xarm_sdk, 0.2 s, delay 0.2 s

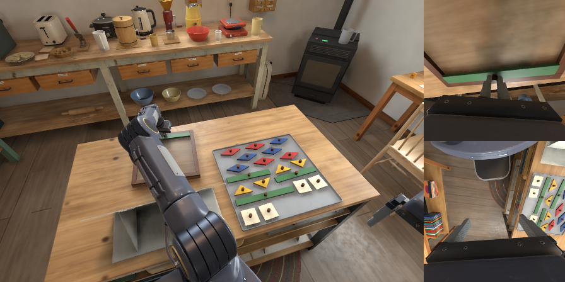R 377 3 398, 0 0 -100, 0 100 0, 110. L 151 870 55, 21 29 -93, -84 55 -1, 12. Base. Head 62 46. Camera 10 72 802, 33 61 -72, 88 -47 0
right.set_servo_cartesian([377.1, 2.8, 398.4, -180.0, -0.1, -180.0])
right.set_gripper_position(850)
left.set_servo_cartesian([151.0, 869.7, 54.7, -179.2, 21.1, -123.1])
left.set_gripper_position(92)
base.move(0.0, 0.0, 0.0)
head.move(61.7, 45.9)

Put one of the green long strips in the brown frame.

right.set_servo_cartesian([376.7, 2.8, 398.5, -180.0, 0.0, -180.0])
left.set_servo_cartesian([152.1, 870.9, 49.9, -179.9, 21.0, -123.4])
left.set_gripper_position(208)
base.move(-0.1, 0.1, 0.0)
